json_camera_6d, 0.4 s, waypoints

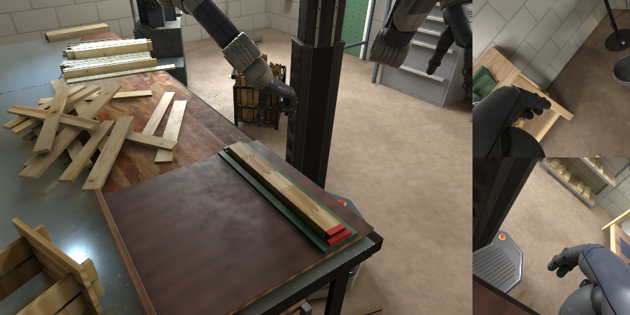R 108 -112 965, 3 82 57, 86 -32 41, 83, tips 15 -2 125, 24 95 125, 6 96 125, -10 41 66, -21 39 59. L 427 -155 692, 4 83 56, -19 -55 81, 96, tips 15 12 123, 21 -106 124, 4 -106 125, -13 -107 122, -28 -104 102. Base. Camera 599, -3 -83 -56
{"right": {"position": [0.108, -0.112, 0.965], "rotation": [-0.518, -0.471, 0.714, 0.855, -0.315, 0.412], "gripper": 0.083, "thumb": [0.015, -0.002, 0.125], "index": [0.024, 0.095, 0.125], "middle": [0.006, 0.096, 0.125], "ring": [-0.010, 0.041, 0.066], "little": [-0.021, 0.039, 0.059]}, "left": {"position": [0.427, -0.155, 0.692], "rotation": [-0.980, 0.138, -0.141, -0.194, -0.547, 0.814], "gripper": 0.096, "thumb": [0.015, 0.012, 0.123], "index": [0.021, -0.106, 0.124], "middle": [0.004, -0.106, 0.125], "ring": [-0.013, -0.107, 0.122], "little": [-0.028, -0.104, 0.102]}, "base": [0.000, 0.000, 0.000]}

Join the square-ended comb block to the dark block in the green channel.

{"right": {"position": [0.125, -0.121, 0.961], "rotation": [-0.517, -0.469, 0.716, 0.855, -0.318, 0.409], "gripper": 0.083, "thumb": [0.015, -0.002, 0.125], "index": [0.024, 0.096, 0.125], "middle": [0.006, 0.096, 0.125], "ring": [-0.010, 0.041, 0.066], "little": [-0.020, 0.039, 0.059]}, "left": {"position": [0.427, -0.156, 0.692], "rotation": [-0.980, 0.137, -0.141, -0.194, -0.546, 0.815], "gripper": 0.096, "thumb": [0.015, 0.012, 0.123], "index": [0.021, -0.106, 0.124], "middle": [0.004, -0.106, 0.125], "ring": [-0.013, -0.107, 0.122], "little": [-0.028, -0.104, 0.102]}, "base": [0.000, 0.000, 0.000]}
